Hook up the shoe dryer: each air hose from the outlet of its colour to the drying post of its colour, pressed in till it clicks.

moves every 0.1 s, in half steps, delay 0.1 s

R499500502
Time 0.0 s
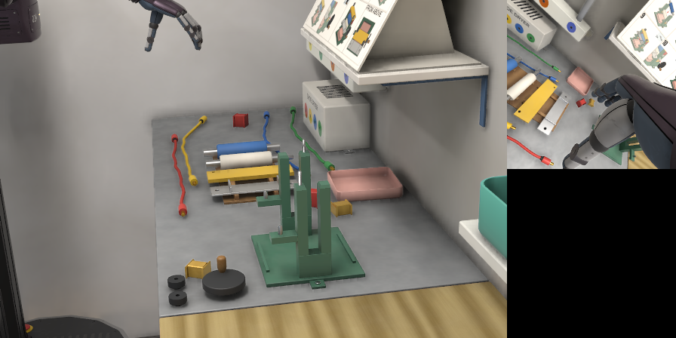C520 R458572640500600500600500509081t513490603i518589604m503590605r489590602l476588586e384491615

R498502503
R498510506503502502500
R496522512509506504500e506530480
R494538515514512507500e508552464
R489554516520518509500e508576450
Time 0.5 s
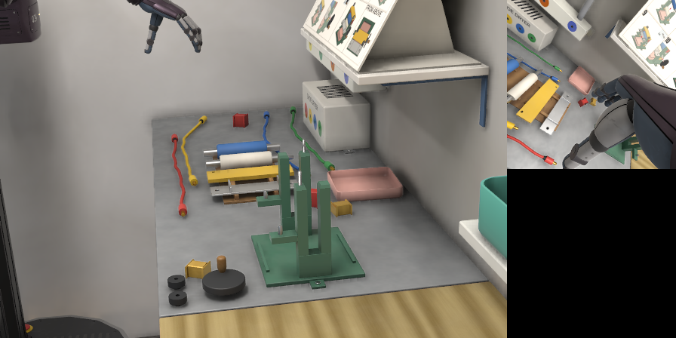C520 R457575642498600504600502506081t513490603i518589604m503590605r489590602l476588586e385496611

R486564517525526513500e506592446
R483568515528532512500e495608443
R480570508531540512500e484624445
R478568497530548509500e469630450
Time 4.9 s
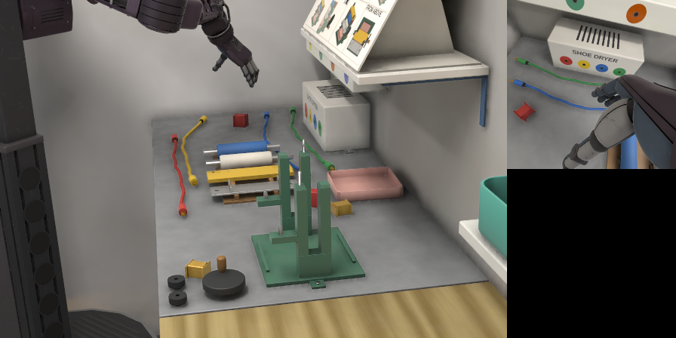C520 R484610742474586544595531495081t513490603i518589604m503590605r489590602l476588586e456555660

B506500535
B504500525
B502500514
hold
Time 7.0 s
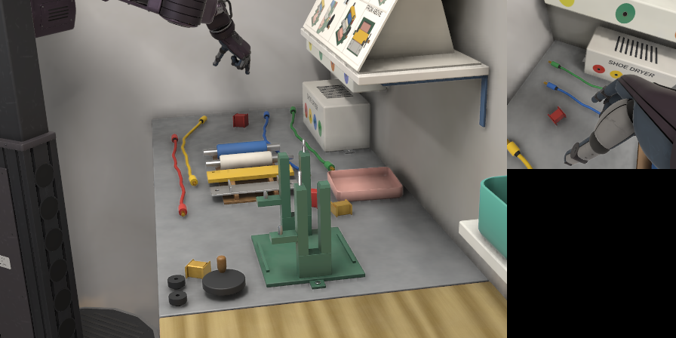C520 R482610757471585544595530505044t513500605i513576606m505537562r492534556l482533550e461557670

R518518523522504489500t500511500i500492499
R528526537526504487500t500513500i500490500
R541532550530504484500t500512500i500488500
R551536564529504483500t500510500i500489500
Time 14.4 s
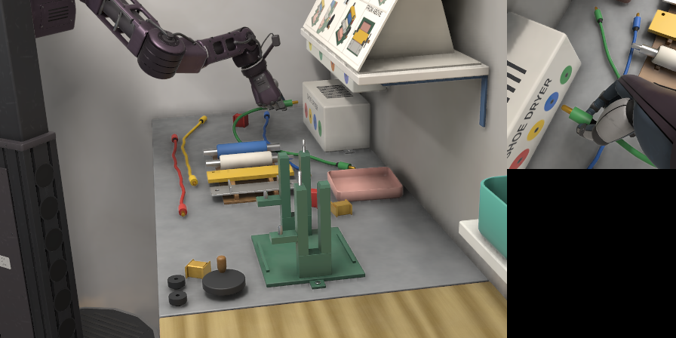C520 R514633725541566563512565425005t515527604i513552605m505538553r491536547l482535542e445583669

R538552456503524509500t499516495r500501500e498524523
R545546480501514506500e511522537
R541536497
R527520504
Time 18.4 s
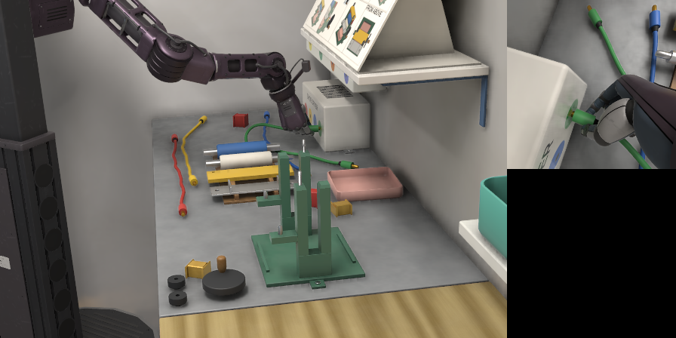C520 R531644721545564562504567426003t508529603i513553605m506538552r492536547l481535543e452587682

R524490511
hold
hold
hold
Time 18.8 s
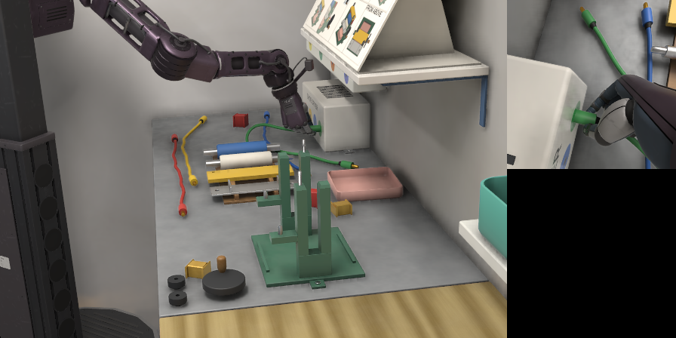C520 R532644721548565559499567426002t507531603i513554605m506538552r492536547l481535542e453586683

R510494507503484492500
R504498505504470488500
R497500501503460485500
R494500498503462485500
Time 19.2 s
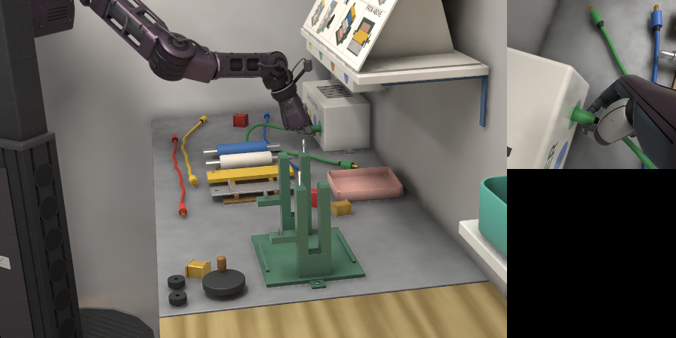C520 R531644721542562566514568428003t510530603i513554605m506538552r492536547l481535542e451586679

R494500501502474489500
R496498502t503530484i507468483
R498498503499496497500
hold
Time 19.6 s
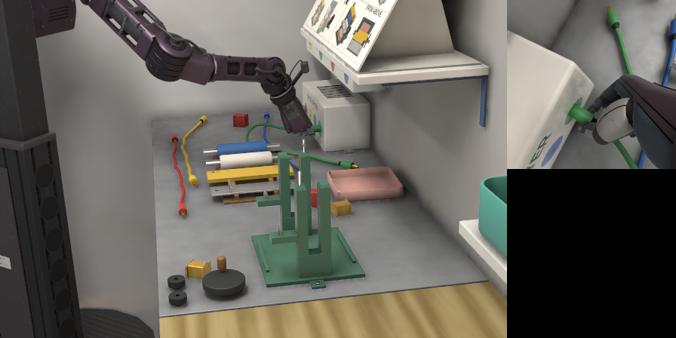C520 R531644721536560571525567430003t513530604i513553605m506538552r492536547l481535542e450585677

hold
Rt499516494i503482494
Rt499500500i500499500
Rt500498500i500502500
Rt500496500i500504500
Rt500493500i500505500m500500502r500500501l500500501
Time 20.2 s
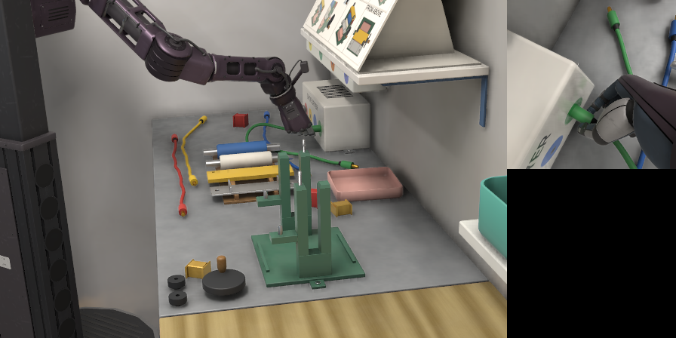C520 R531644721536560571525567430007t513527604i512556606m506538552r492536547l481535542e450585677

R497500501m500499505r500498505l501498504
Ri500501499r500499503l501499503
Ri500498499m500500505r500498505l501499504
Ri500498500m500500505r500500503
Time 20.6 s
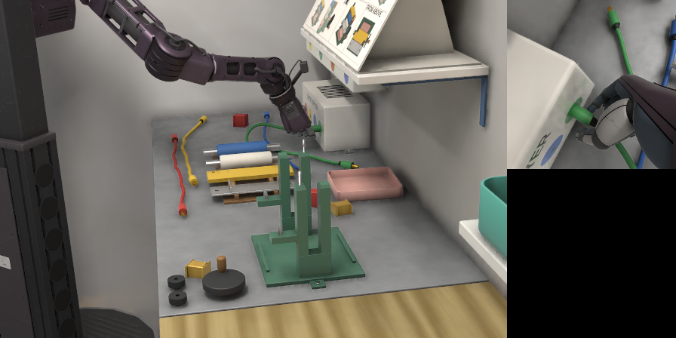C520 R530644721536560571525567430014t513521604i512559605m506537557r492535550l482534546e450585676

Rl500500502
R498498499r500500502l500500501
R498498496m500500502l500500501
R494492491l500500501
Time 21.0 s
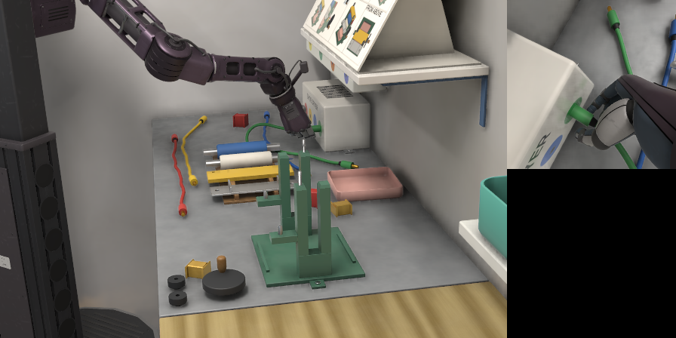C520 R530644721536560571525567430014t513521604i512558605m506537561r492535554l482534548e450585676

R490484483r500500501l500500501
R479470478498496499500
R464454475498490496500r500499501
R446442487495480494500
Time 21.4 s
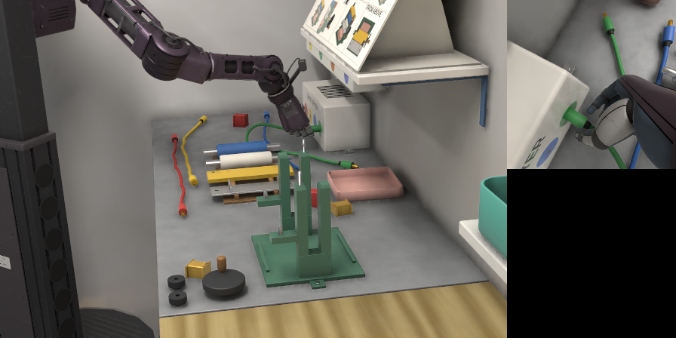C520 R528640717536560571527567430014t513521604i512558605m506537563r492534555l482533549e447582670

R434438508489474488500e468466441
R432446535487468484500l501499501
R437456559485466483500
R450470575487466484500
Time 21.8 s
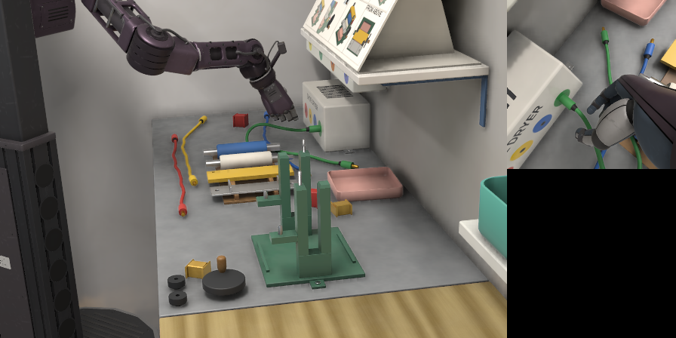C520 R516629720528563573544559432014t513521604i512558605m506537563r492533556l482533550e441577661

R459480588487464484500
R467490594487464484500e531498526
R473498596487464484500e539498535
R477500596488466482500e542502541
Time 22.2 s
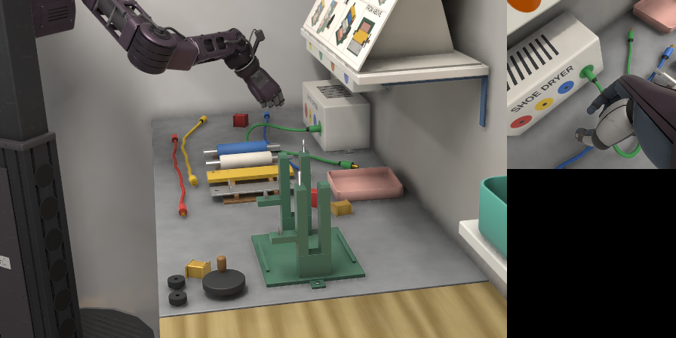C520 R508626736518567572565546440014t513521604i512558605m506537563r492533556l482533550e446577665

R480502596488466482500
R480500593488466482500
R480502593485466483500
R480504593485466483500
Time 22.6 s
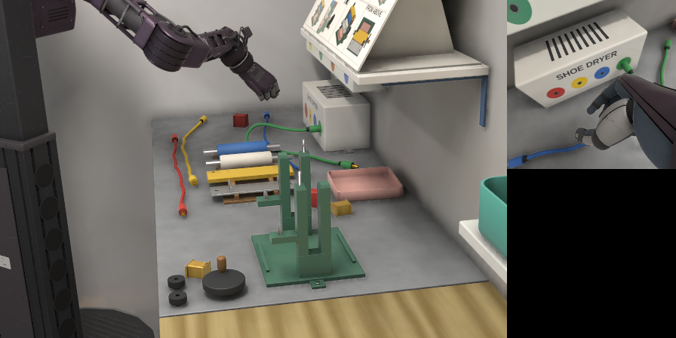C520 R504627754510572569582533454014t513521604i512558605m506537563r492533556l482533550e453580675

R482508590485466483500
R481514587486466481500
R481520587486468481500
R481526584486468481500
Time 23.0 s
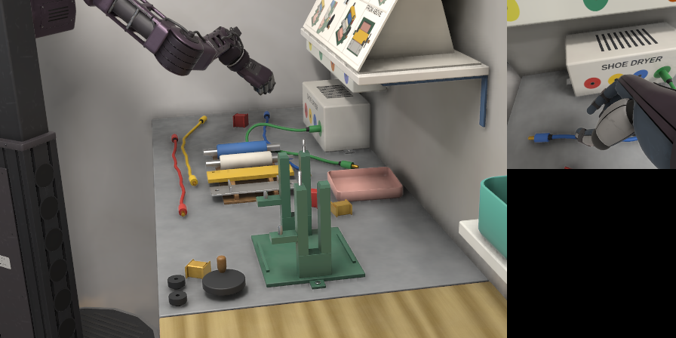C520 R500629772505577563594518471014t513521604i512558605m506537563r492533556l482533550e456587688

R484532579485466483500
R486536566487468484500
R490536554489472488500
R492534540492478490500
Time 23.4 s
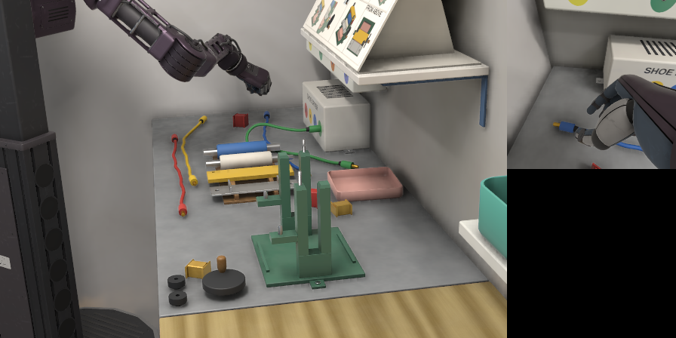C520 R497637787500583555600504493014t513521604i512558605m506537563r492533556l482533550e455592699

R494530533495484494500e502504528
R495522521497490498500e501502520
R498510511
R498502503500498500500
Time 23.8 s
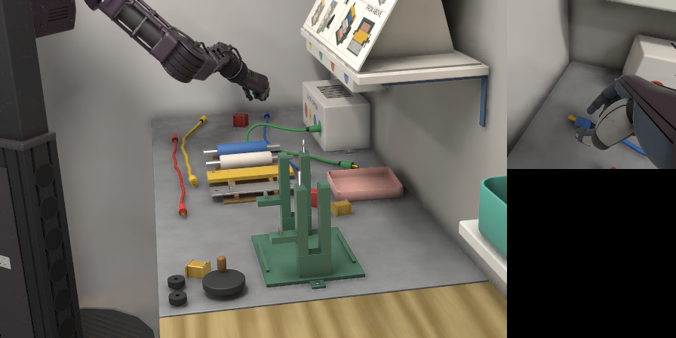C520 R497641792498585553600502501014t513521604i512558605m506537563r492533556l482533550e455593703

hold
hold
R510512500
R522526500500502500500
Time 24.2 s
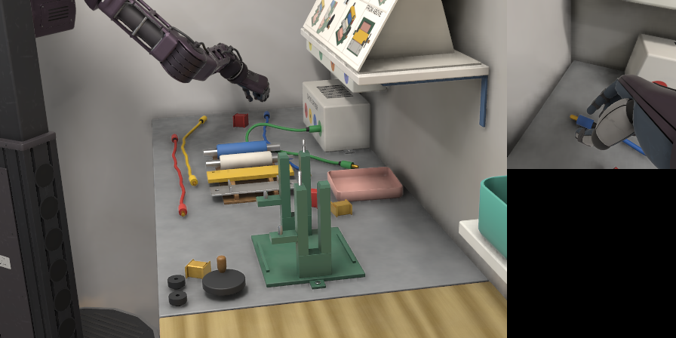C520 R497642792498585553600501502014t513521604i512558605m506537563r492533556l482533550e455593704

R529544503
R527550504500504500500
R518550503
R506538502
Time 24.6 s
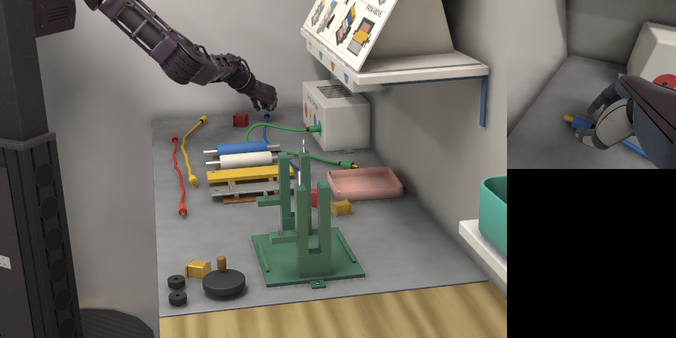C520 R503651792499585553600502500014t513521604i512558605m506537563r492533556l482533550e453595709

R500522500
R498508499
hold
Rt499504500i500494500
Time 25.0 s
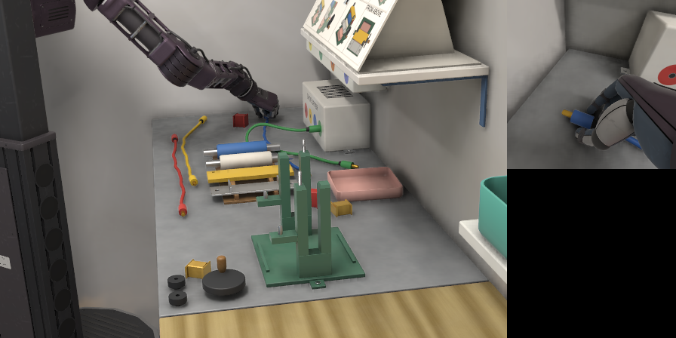C520 R503654792499585553600502500013t513521604i512558605m506537563r492533556l482533550e452597710

hold
Rt500504500i501494500
Rt500503500i501494500
Rt500499500i500498499
